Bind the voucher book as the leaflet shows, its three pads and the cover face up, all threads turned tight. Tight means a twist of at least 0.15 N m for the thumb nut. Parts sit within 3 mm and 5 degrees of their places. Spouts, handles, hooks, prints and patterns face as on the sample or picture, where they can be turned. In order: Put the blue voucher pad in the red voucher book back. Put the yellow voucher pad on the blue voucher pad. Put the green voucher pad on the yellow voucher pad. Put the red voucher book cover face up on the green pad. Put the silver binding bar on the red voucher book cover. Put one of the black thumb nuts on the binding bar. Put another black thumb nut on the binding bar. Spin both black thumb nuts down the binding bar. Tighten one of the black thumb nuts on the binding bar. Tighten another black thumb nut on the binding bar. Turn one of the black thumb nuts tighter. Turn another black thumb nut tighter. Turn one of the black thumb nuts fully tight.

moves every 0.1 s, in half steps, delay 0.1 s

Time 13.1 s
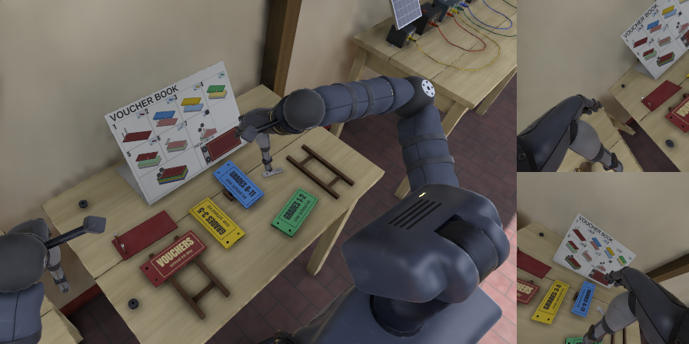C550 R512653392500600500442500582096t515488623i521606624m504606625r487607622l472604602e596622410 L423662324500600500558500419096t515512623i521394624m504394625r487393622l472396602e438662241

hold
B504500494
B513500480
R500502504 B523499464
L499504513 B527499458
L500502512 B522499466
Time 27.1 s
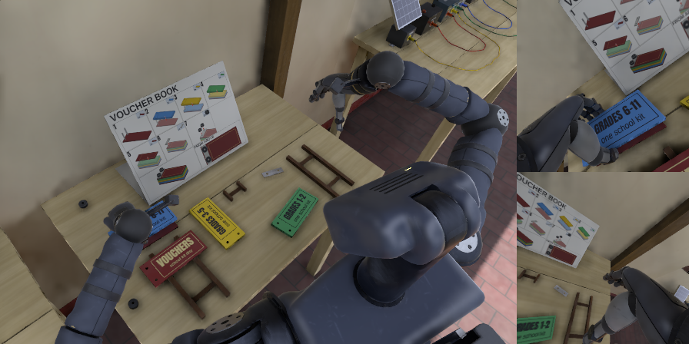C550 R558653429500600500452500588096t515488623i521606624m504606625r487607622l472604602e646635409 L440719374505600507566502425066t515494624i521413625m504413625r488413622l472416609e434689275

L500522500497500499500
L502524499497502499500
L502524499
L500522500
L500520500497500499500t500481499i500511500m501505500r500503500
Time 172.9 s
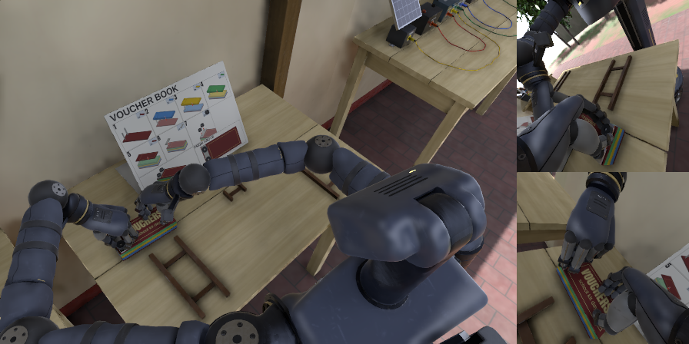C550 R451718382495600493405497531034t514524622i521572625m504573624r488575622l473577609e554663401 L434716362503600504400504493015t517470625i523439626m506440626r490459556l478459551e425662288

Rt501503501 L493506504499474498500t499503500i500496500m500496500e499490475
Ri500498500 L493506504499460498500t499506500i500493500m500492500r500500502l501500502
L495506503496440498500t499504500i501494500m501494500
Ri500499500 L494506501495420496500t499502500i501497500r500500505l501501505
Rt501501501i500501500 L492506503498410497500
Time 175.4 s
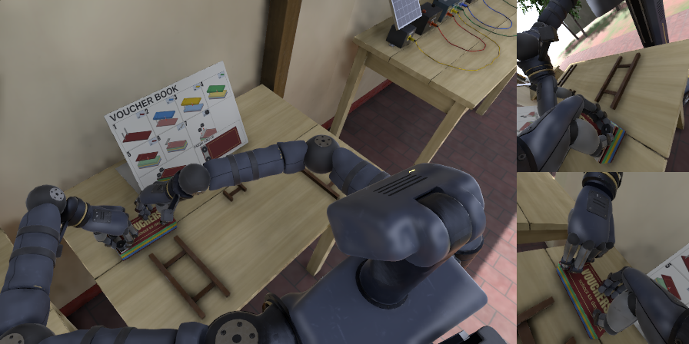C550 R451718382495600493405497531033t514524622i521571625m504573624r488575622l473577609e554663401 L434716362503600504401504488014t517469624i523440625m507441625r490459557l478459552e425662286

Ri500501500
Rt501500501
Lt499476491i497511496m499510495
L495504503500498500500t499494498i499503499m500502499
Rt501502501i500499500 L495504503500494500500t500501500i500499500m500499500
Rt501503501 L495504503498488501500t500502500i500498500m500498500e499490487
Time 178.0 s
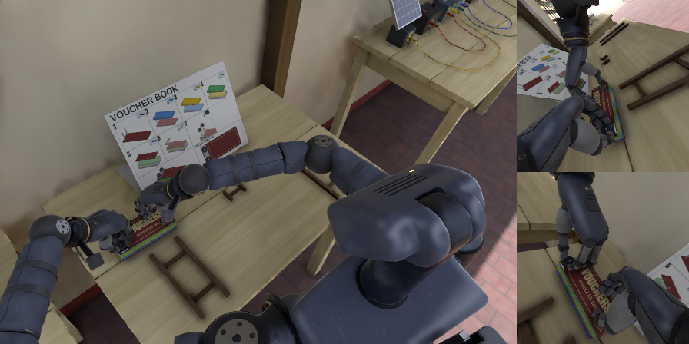C550 R451718382494600493405497531033t514524622i521571625m504573624r488575622l473577609e554662401 L433716362503600503429504429013t520468624i524439625m506440624r490460561l479460555e426658270

Rt501502501 L498504504504582502500t497467485l500500498e491510569
L499506503502582503500m499513493r500499497l500499498
Rt501501501i500501500 L497506502501582502500r500499498l500499498
L497504502500558500500
L497504502498526501500t495466484i497519492r500499499l500499499
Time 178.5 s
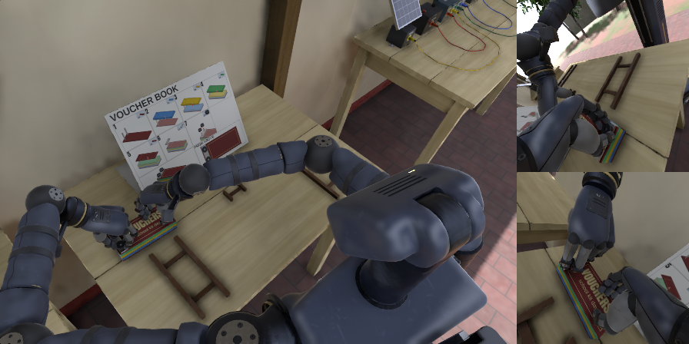C550 R451718382494600493405497531034t514524622i521571625m504573624r488575622l473577609e554663401 L433716362504600504401505490013t521468624i524439626m505442624r490459557l478459552e425661287

hold
Rt501502501i500499500 Lt492467484m500511494r500499499
Rt501503501 L495504503500500500500
hold
Lt491467485i496518493r499499500
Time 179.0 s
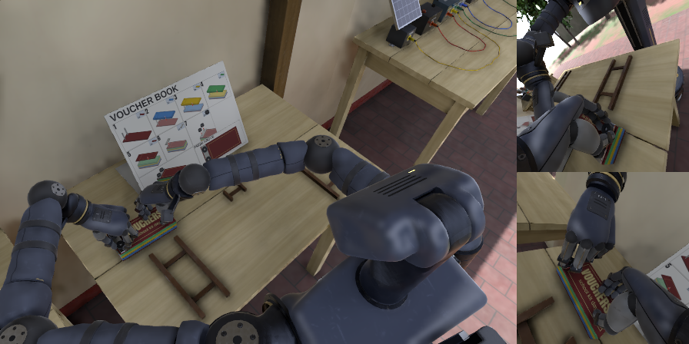C550 R451718382495600493405497531033t514524622i521571625m504573624r488575622l473577609e554663401 L433716362504600504400504493012t521467624i525440625m505442624r490458556l478458551e425661288

hold
Lt490467485
Rt501501501 Lt495483494i497509497m501506497
Ri500501500 L498504504498498501500t501500500i499500500m500501500r501500500
Rt501500501 L497506502497494499500t501501500i500498500m500499500
L495506503497488499500t500502500i500497500m500497500
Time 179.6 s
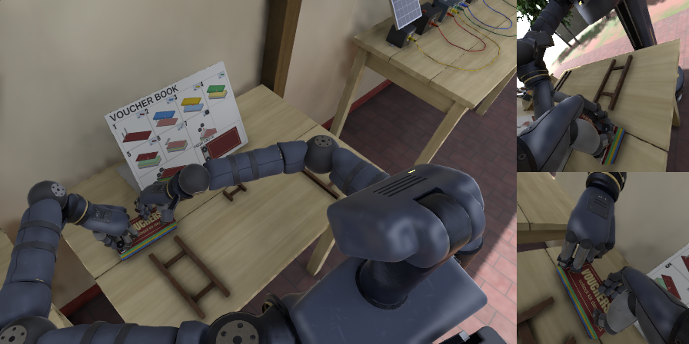C550 R451718382495600493405497531033t514524622i521571625m504574624r488575622l473577609e554663401 L434716362504600504400504491015t522470625i525439626m505442625r490457556l478458551e425661287

L494506501497476499500t499502500i500496500m500495500
L494506501499460498500t497506499i500493499m500491500r499501502l500501501
Rt501502501i500499500 L495506503499448498500t495506500i499494500m501492501l500500503
L495506503498440497500t495503500r500502506l500501503
L489504509498444497500i499499500r500501504l501502506
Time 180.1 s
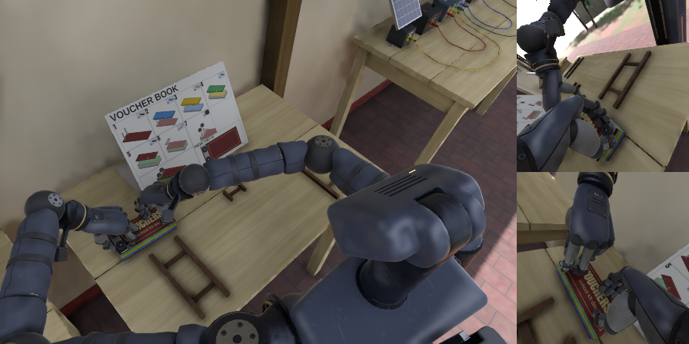C550 R451718382494600493405497531033t514524622i521571625m504574624r488575622l473577609e554663401 L434716362503600504409504459029t518476624i525431625m505432625r490458558l478459553e425660277

L478504518498456497500t498499500
L471506530499464498500r500500502l500500503
Rt501500501i500501500 L464506537499466498500r500500502l500500502
L467506535499466498500r500500502e498494508
Rt501499502 L475506525499466498500r500500502
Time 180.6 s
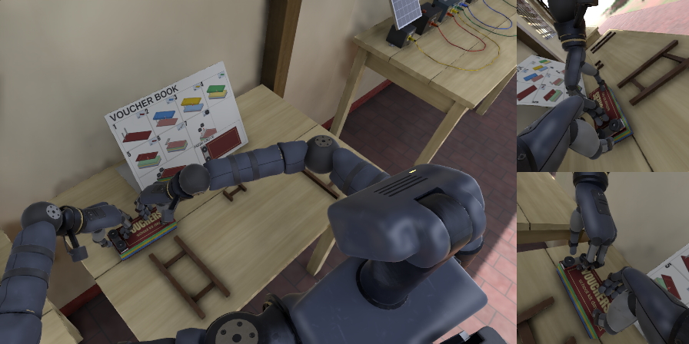C550 R451718382494600493405497531033t514524622i521571625m504574624r488575622l473577609e554663401 L429716366504600504430505429030t515476624i524431625m506431625r490459563l478460558e426660275

Rt501500501 L485506514497464499500t500495500i500504500m500505500r500501502
Rt501502501i500499500 L492506505497456499500
L493504504499462498500t500495500i500504500m500505500r500500501
L496504505501482497500t500495500i500504500m501505500
L496506505t499500500i500504500m501505500
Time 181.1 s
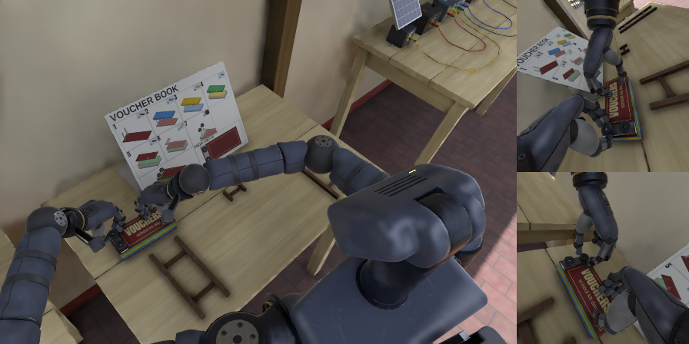C550 R451718382494600493405497531033t514524622i521571625m504574624r488575622l473577609e554663401 L426716369503600504459505409021t515472625i524435625m506436626r490460566l478461559e426658271

Rt501501501i500501500 Lt500501500i500504501m500506500
Rt501500501 L495506503500506500500i500505500m500501499
L495508503500518500500t500496499i499501500m500502499
L495508503498534501500t501483495i498505497m500507496r500500499l501500499
Rt501501501 L493506504501552502500t503472490i497512495m499513494r500500497l501500497
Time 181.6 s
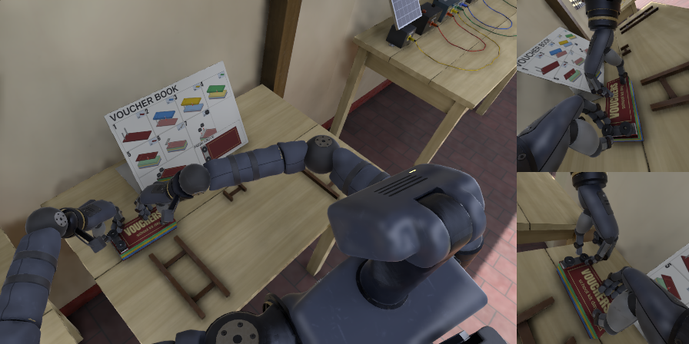C550 R451718382494600493405497531033t514524622i521572625m504574624r488575622l473577609e554663401 L427716369503600504455505411018t515473625i524439626m506439626r490460566l478461559e426658271

Ri500499500 L495506503501564502500t502474491m499513494
Rt501502501 L495506503501568502500t501476492r500500497e497506559
Rt501503501 L495506503501568502500t499477492r500500497l501500498
L495506503501568502500t498474489i498515494m499512494l501499498
Rt501502501 L495506503500554500500t497470487i498517493m499514493r500500497l500499498
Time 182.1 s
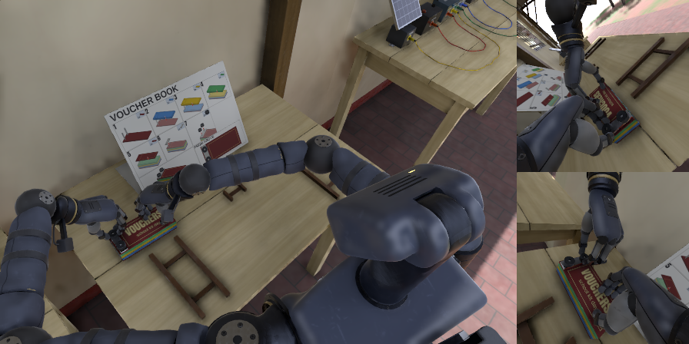C550 R451718382494600493405497531033t514524622i521571625m504574624r488575622l473577609e554663401 L426716370503600504414505449014t519469624i523438625m506442625r490460562l479461556e425661285

Rt501501501i500501500 L495506503500526500500t497468486i498518493m500515493r500500497l500500498
Rt501500501 Lt496468486i498519493l500500498
Lm500514493r500499498l500499498
L496506500t495467485i497518493r500499498
L495506503
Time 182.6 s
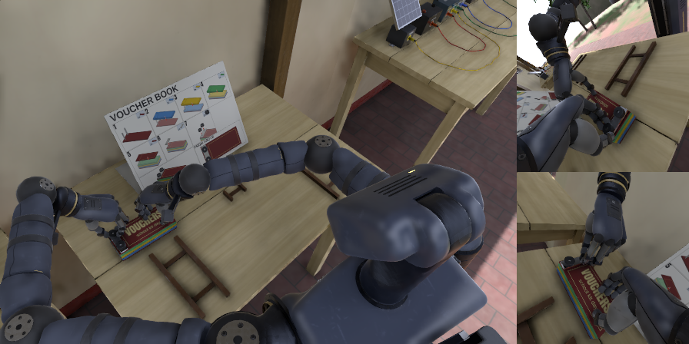C550 R451718382494600493405497531033t514524622i521572625m504574624r488575622l473577609e554663401 L427716370504600504404505471013t520469624i524439625m507442625r490460558l479460553e426662292

hold
Rt501500502 Lt496468485i498518493r499499499l500499499
hold
Rt501502501i500499500 Lt496480493i499511497m500509496r500499500
L495506503500498500500t499497499i499502499m500502499r501501500l500501501
Rt501501501 L494506501499494498500t500501500i499499500m500499500
Rt501500501i500501500 L494506501499490498500t500502500i499498500m500497500r500501500
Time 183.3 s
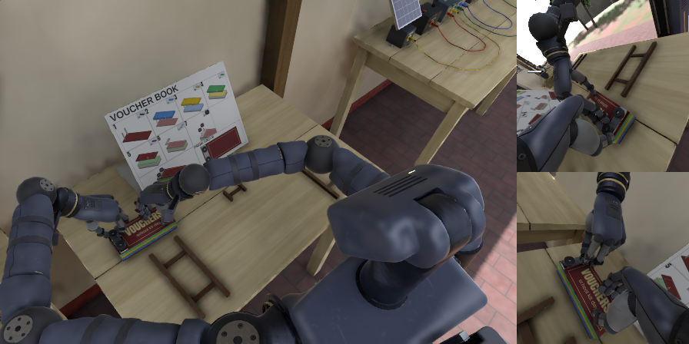C550 R451718382494600493405497531033t514524622i521571625m504574624r488575622l473577609e554663401 L427716370503600504405504468016t519470624i522437625m505441625r491459557l478459552e425662291

Rt501499501 L494506501499480498500t500503500i500497500m500496500
Ri500502500m500500501 L495506503499464498500t499505500i500494500m500492500r500500502l501500501
Ri500501500 L495506503498460497500t498505500i501493500m501490500r500500504l500500502
Rt501501501i500499500m500499501 L495506503499474498500t497503500i501497500m501493500r500500507l501501505
Rt501504501i500497500m500498501 L497506502499484498500m501497500
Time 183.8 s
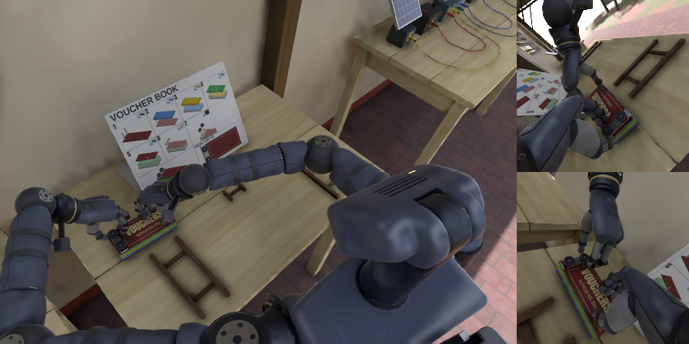C550 R451718382494600493405497531034t514524622i521572625m505574624r488575622l473577609e554663401 L427716369503600504417505445030t517476624i523430626m505431625r491460561l478460554e425662284

Rt501505501 L505506492499478498500t498500500m501500500r499500504l500500503
Rt501504501 L514506482499470498500l500500502
Rt501502501i500501500m499499501 L523504472499468498500r500500502l500500502
Rt501500501 L521506473498468497500
Rt501499501i500502500 L514506482498466497500
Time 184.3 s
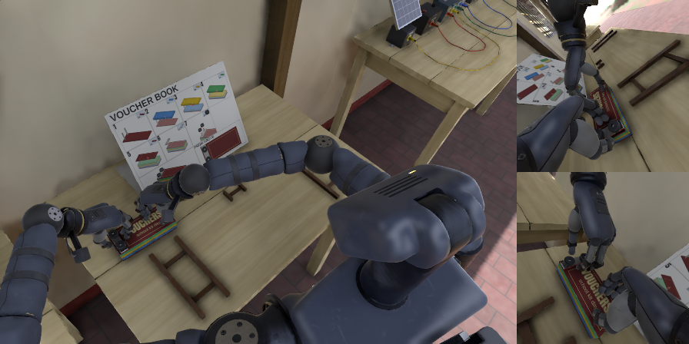C550 R451717382494600493405497531032t514525622i521570625m504574624r488575622l473577609e554663401 L431716364503600504431505427030t515476624i523431626m506431625r490460565l479460559e426660273

Rt501498501i500502500m500499501 L505506492499464498500t500495500i500505500m500505500l500501501
Rt501497502 L498506501499458498500
Rt501498502 L495506503498460497500t500495500i500506500m500505500
Rt501501501i500499500 L495504503498478497500t500498500i500506500m500505500
Rt501502501i500498500m500499501 L496504505499494498500t500501500i500506500m500505500
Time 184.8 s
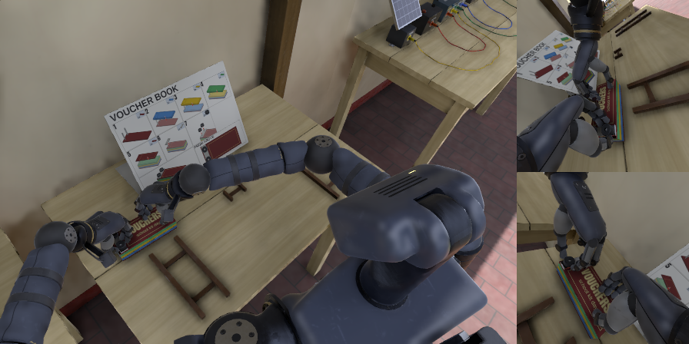C550 R451717382494600493405497531034t514524622i521573625m504574624r488575622l473577609e554663401 L433716362504600504460505408021t515472625i523437626m506436625r490460566l478461560e428657262

Li500506500m500505500
L493506504500504500500i500500499m500506500
Rt501500501i500501500 L495506503500514500500t502488497i499506498m500504498l501500499
Rt501499501 L494506501500530500500t503475492i498512495m499509495r500500497l501500497
Rt501498501i500502500m499499501 L494506501500550500500t504468488i497516494m499513492e492506536
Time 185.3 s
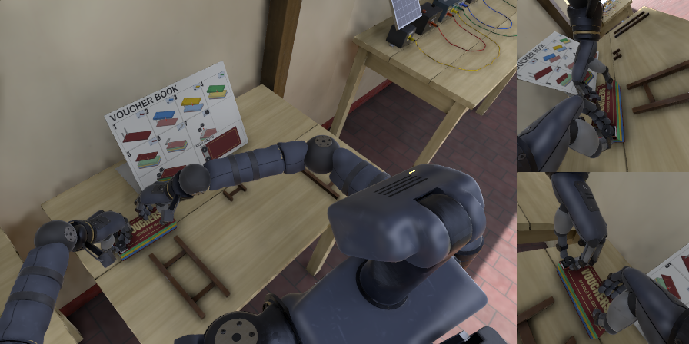C550 R451718382494600493405497531033t514524622i521571625m505574624r488575622l473577609e554663401 L434716362503600504454505411017t515472624i524440626m507440626r490460566l479461559e428657263

Rt501498502 L493506504501562502500t503475491i498513495m499511494r500500497l501500497
Rt501500501i500500501 L496506505501568502500t501477492i498514495r500500497l501500497
Rt501503501i500498500m500499501 L496504505501568502500t499474490i498517494m500511495
Rt501504501 L495504503501568502500t497471488i497519493m500511495r500500497l500500498
Rt501503501 L497504502501558502500t496468486i497520492m500512494r500500497l500500498e497506552
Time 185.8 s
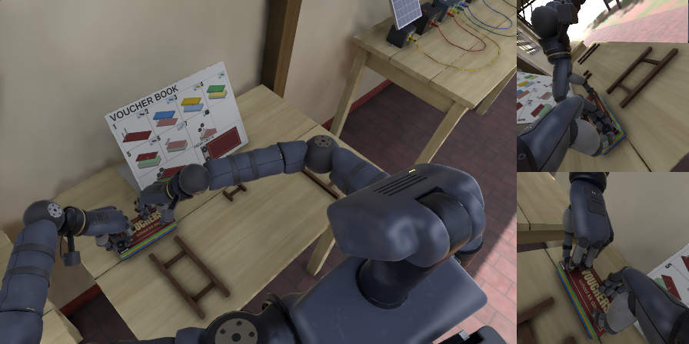C550 R451718382494600493405497531033t514524622i521572625m504574624r488575622l473577609e554663401 L433716362504600504410505457013t521469624i524439626m506443624r491460561l480461555e425661278

Rt501501501 L496506500500532500500t495468486
Rt501499501i500501500m500499501 Lt494468486r499499497l500499498
Ri500502500 Lt493468486
Rt501498501m499500501
Rt501498502 L495504503
Lt492468486m499511494r500498499l500499499
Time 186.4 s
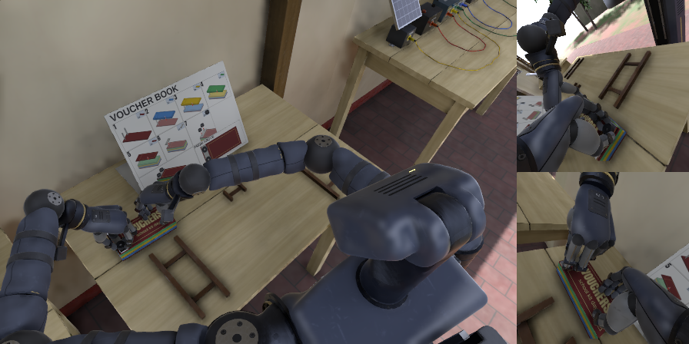C550 R451718382494600493405497531034t514524622i521572625m504574624r488575622l473577609e554663401 L433716362504600504405505470013t521469624i525440626m506443624r490459557l479460552e425661282

L495504503500500500500
hold
Lt491468486l500499500
hold
Rt501501501i500499500m500499501 Lt495480493i497512495m500507496
Rt501503501i500498500 Lt499497499i499502499m500501499l500501500
Lt500501500i500499500m500499500
Rt501502501 Lt500503500i500498500m500497500
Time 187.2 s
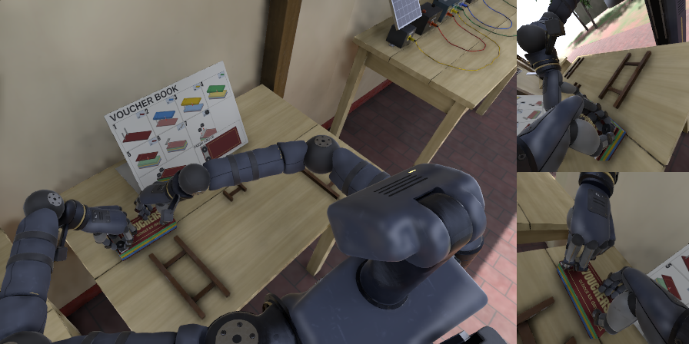C550 R451718382495600493405497531033t514524622i521571625m504574624r488575622l473577609e553663401 L433716362504600504405505470015t521470624i525439626m505442624r490457556l478459551e425661282

Rt501500501 Lt499503500i500497500m500496500
Rt501499501i500501500 Lt498504500i500493500m500493500r500501501l501500501
Rt501498501i500502500m500499501 Lt496503500i499495500m501493501r500502504l501502503
Lt496501500r500501504l501501505
Rt501497502 Lt496499500i499500499r500501507
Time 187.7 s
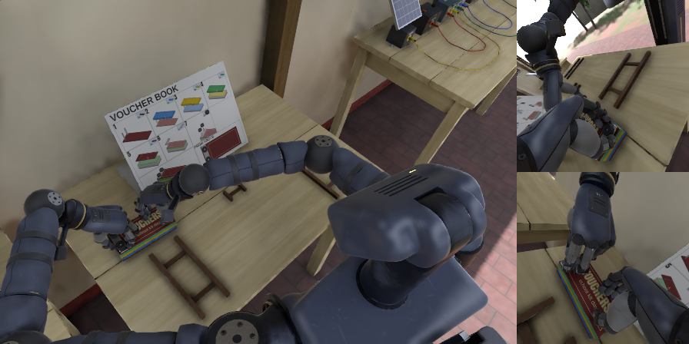C550 R451718382494600493405497531033t514524622i521572625m504574624r488575622l473577609e554663401 L433715362504600504405505470027t518475624i525432626m506434625r490459559l478460553e425661282

Rt501500501 Ll500500502
Rt501503501i500498500m500499501 Li499501500r500501505l500500502
Lr500500502
Lr500500502
Rt501502501 Ll501500502
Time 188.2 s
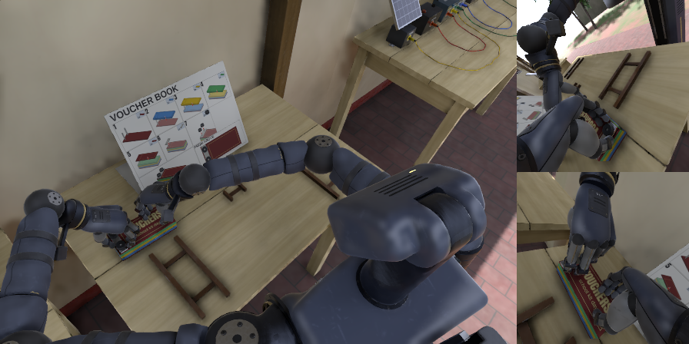C550 R451718382494600493405497531033t514524622i521571625m505574624r488575622l473577609e554663401 L433715362504600504405505470025t515474624i524433626m506433625r490460566l479461558e425661282

Rt501500501i500501500
Rt501499501
Rt501498502i500502500m499499501 Ll500500501
Rt501497502 L495506503t500502500i500498500m500498500
Rt501499502 L494506501
Rt501500501i500499500 L494508501499488498500m500498500
Rt501501501 L494506501497458499500
L494506501496432498500
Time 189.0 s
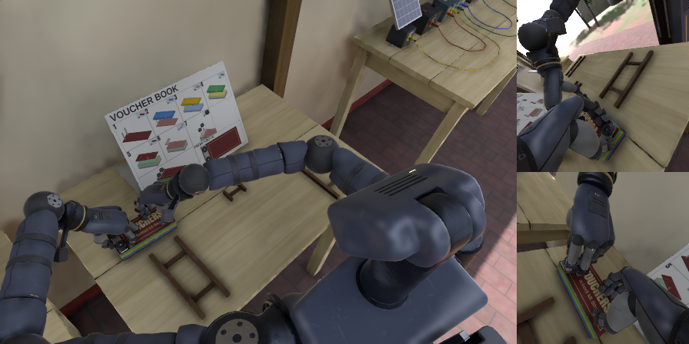C550 R451718382495600493405497531033t514524622i521572625m504574624r488575622l473577609e553663401 L433716362503600504407505463029t515476624i524431626m506431625r490460566l479461559e425661281

L495504503498422497500
L495504503498420497500t500495500i500506500m500505500
Rt501500501 L495506503497420495500
Rt501499501i500501500 L496504505498432497500i500506500m500505500
L496504505501462497500t500496500i500506500m500505500
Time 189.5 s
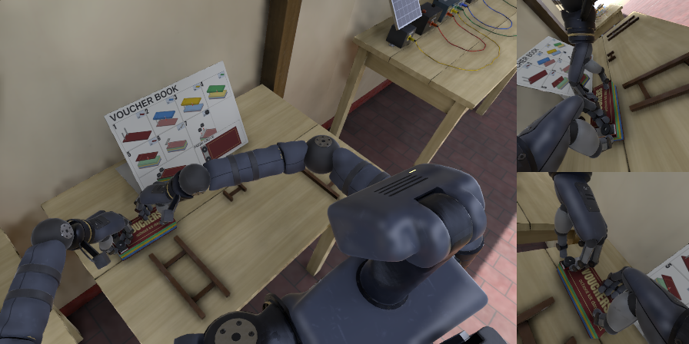C550 R451718382494600493405497531033t514524622i521571625m504574624r488575622l473577609e554663401 L433716361503600503455504411021t515472624i524436626m506435626r490460566l479461559e427658264

Rt501499502 Lt500496500i500506500m500505500
Rt501500502 Lt500501500i500502500m500505500
Rt501502501i500499500 L493506504499506498500t501495499i499504499m500502499
L493506504497516499500t502478492i498512495m500509495r500500498l500500498
Rt501500501 L495508503498532501500t505462484i497519492m499516491r500500497
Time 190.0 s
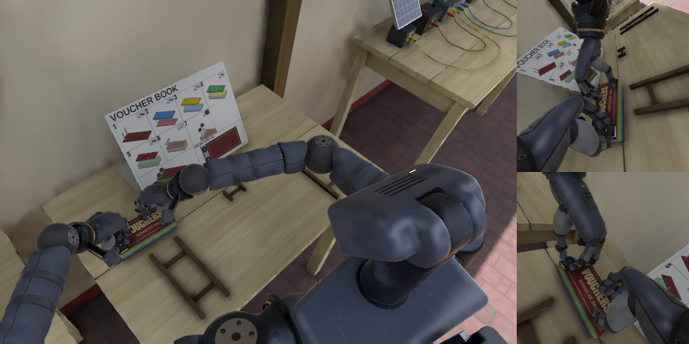C550 R451718382494600493405497531033t514525622i521572625m504574624r488575622l473577609e554663401 L433716362503600504462505408017t515471624i524440626m506439626r490460566l479461559e428657261

L495506503501552502500t506458478i496523489m499520489l501500497e492508533
Rt501499501i500501500 L495506503503568501500t505459479m499519490r500500497
Rt501498501 L494506506503574501500i495524489r500500497l501499498
Rt501497502i500502500 L493504507501574502500t501460479i499527488r500500497l501499498e491510565
Rt501498502i500501500 L495504508501574502500r500500497l500500498
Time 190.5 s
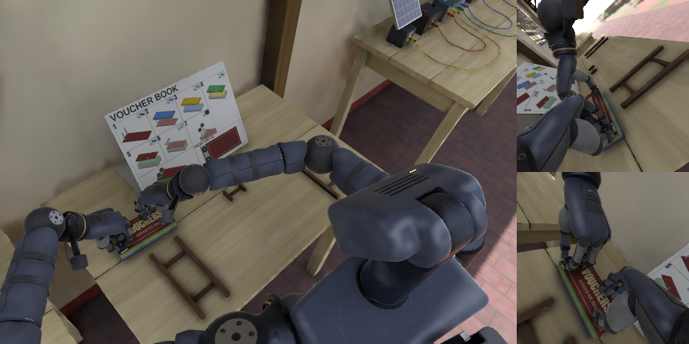C550 R451718382494600493405497531034t514524622i521572625m504574624r488575622l473577609e554663401 L433716361504600504415505447008t522465623i525440626m501445623r490460561l479460555e426660275

Rt501502501i500499500 L497504507501562502500t495463480r500500497l500500498
Rt502505501i500496500m500498501 L497504507501534502500
Rt502506501 L496504505500512500500t490465481i496528487r500499497l500499498
Rt502505501i500498500 Lt488465481l500499498
Rt501502501i500501500m500498501
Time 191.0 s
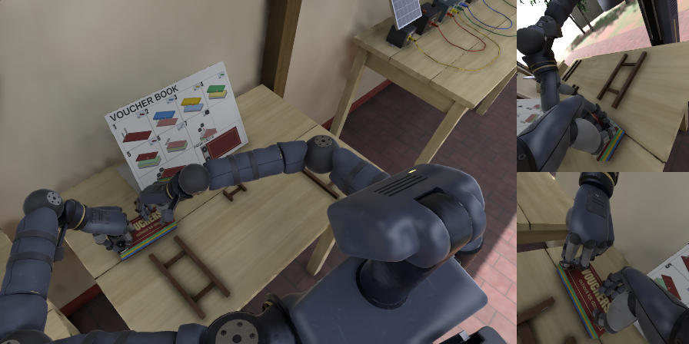C550 R451717382495600493405497531031t514525623i521569625m504574624r488575622l473577609e554663401 L433716361504600504404505474005t526464623i524439626m501447623r490459557l479459552e425661283

Rt501499501i500503500m500499501 Lt493477490i497517493m504509494
Rt501498501 Lt498496499i499503499m501501499r500500501l500500501
Rt501497501i500502500 Lt500501500i499498500m499499500
Lt498502500i499498500m498498500
Ri500501500 Lt498503500i499497500m498496501
Rt501499501 Lt496506500i499495499m499492500r500501501l500501501
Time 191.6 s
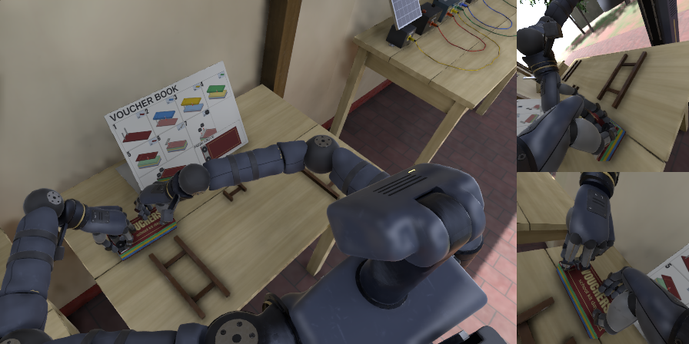C550 R451718382494600493405497531034t514524622i521572625m504573624r488575622l473577609e554663401 L433716362504600504404505474011t528466623i524436626m501446623r491459558l478459553e425661283

Rt501502501i500499500 Lt491507501m502488502r500500503
Rt501503501i500497500m500499501 Lt489507501i500498499m504490501r500500504l501502503
Rt501504501 Lt491503501m503495502r500500503l501502503
Rt501503501 Lt496500501i500501500m503499501l501501505
Rt501501501i500501500 Li500501500m503500500r499500502l500499503
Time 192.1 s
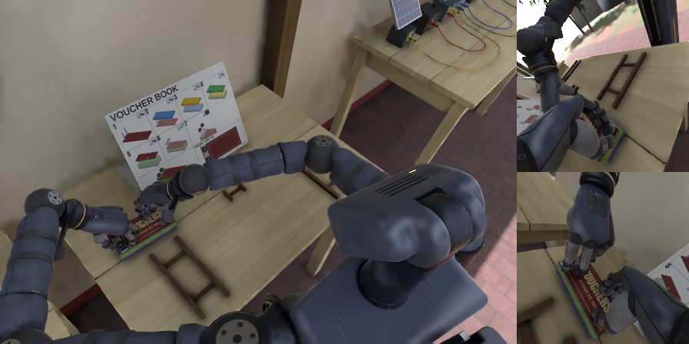C550 R451718382494600493405497531032t514524622i521570625m505574624r488575622l473577609e554663401 L433716362504600504404505474026t517474624i523432625m503433625r491460562l479461555e425661283

Rt501499501i500502500m499499501 Lt499499500m502500500l500499503
Rt501498501 Lm501500500r500500502
Rt501497502i500502500 Lr500500502
Lr500500502
Rt501499502i500500501
Rt501501501i500498500m500499501
L495506503499486498500t500502500i500498500m500498500
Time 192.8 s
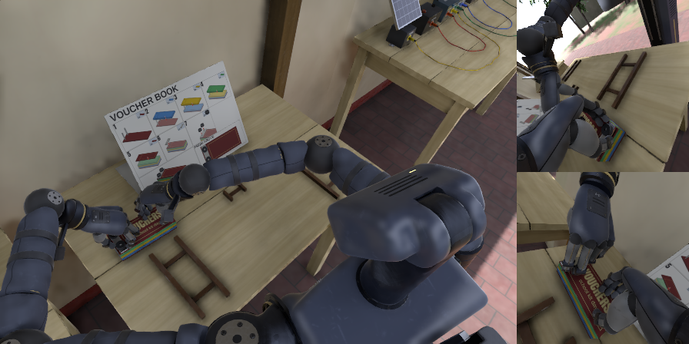C550 R451717382494600493405497531034t514524622i521573626m504574624r488575622l473577609e554663401 L433716362504600504404504474025t515473624i523433625m506433625r490460566l479461559e425661283

Rt501500501i500499499 L495506503497452499500
Rt501499501 L491506508496432498500t500502500
Rt501498501i500502500m500500501 L482504516498444497500
L474504526500460496500
Rt501500501i500500501m500499501 L467506535499466498500
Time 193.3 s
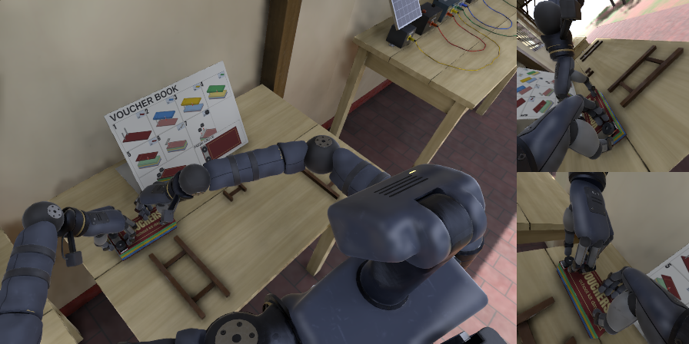C550 R451718382494600493405497531033t514524622i521572625m504574624r488575622l473577609e554663401 L432716363503600503423505437029t515475624i523431625m506431625r490460566l479461559e426660274

Rt501503501i500498500 L466506533499466498500
Rt501505501i500496500m499498501 L475504525499466498500
Ri500497499 L483506515499466498500t500495500i500504500m500505500
Rt501503501i500499500 L491506508499468498500
Rt501500501i500502500m500499501 L493506504499474498500t500495500i500505500m500505500e501488483
